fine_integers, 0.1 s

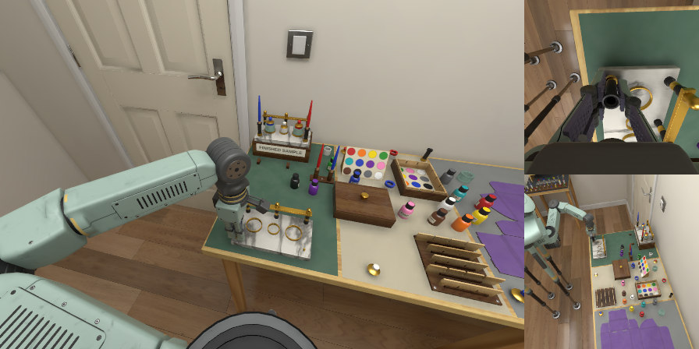R 559 20 49, 0 0 -100, 93 -37 0, 16. Base. Camera 239 -9 547, 73 -8 -68, -11 -99 0
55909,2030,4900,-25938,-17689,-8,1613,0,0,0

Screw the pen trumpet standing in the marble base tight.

55797,2030,4898,-29005,-12021,-19,880,10,-12,-5
